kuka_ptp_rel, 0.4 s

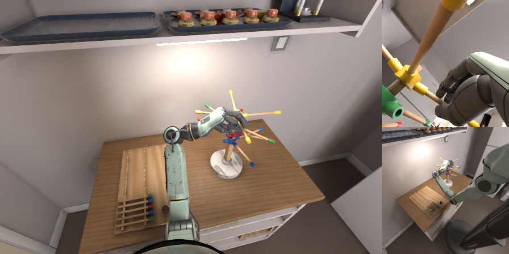R joints 4 22 101 -106 -84 46, 548 -296 378, -25 -91 -33, 11 -36 93, 10, tips 19 39 149, 31 67 150, 8 68 151, -13 52 67. Torso joints 696. Base. Head -11 43. Camera 111 -16 821, 72 -14 -68, -19 -98 0

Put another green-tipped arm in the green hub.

PTP_REL {A1 -0.13, A2 -0.18, A3 0.08, A4 -0.08, A5 -0.13, A6 0.07}
GRIP(23.8)
SET_thumb({thumb_x -0.1, thumb_y -6.2, thumb_z 0.1})
SET_index({index_x -0.1, index_y 9.1, index_z 0.1})
SET_middle({middle_x 0.0, middle_y 8.9, middle_z -1.1})
SET_ring({ring_x 0.0, ring_y -3.7, ring_z 8.7})
